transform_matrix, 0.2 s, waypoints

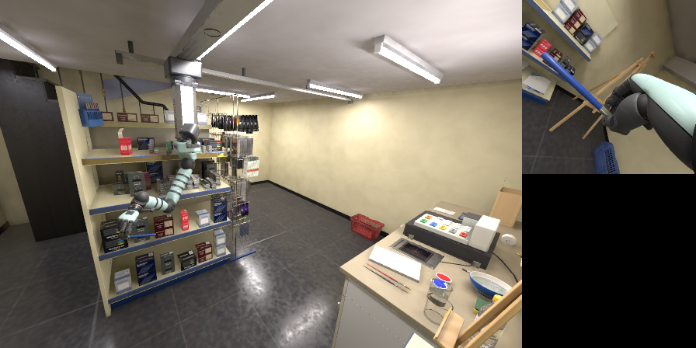R 522 -464 186, 32 -37 -87, 85 -29 44, 6, tips 15 39 123, 22 60 125, 5 60 124, -12 43 56, -28 40 51. Base. Camera 1589 -416 776, -77 58 -26, 59 81 5
matrix: 0.412 0.853 0.320 0.522 0.883 -0.287 -0.372 -0.464 -0.226 0.436 -0.871 0.186; gripper: 0.006; thumb: 0.015 0.039 0.123; index: 0.022 0.060 0.125; middle: 0.005 0.060 0.124; ring: -0.012 0.043 0.056; little: -0.028 0.040 0.051
base: 0.000 0.000 0.000

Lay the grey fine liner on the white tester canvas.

matrix: 0.414 0.852 0.320 0.523 0.881 -0.286 -0.376 -0.464 -0.229 0.437 -0.869 0.187; gripper: 0.000; thumb: 0.016 0.057 0.116; index: 0.021 0.050 0.121; middle: 0.005 0.051 0.120
base: 0.024 -0.005 0.038
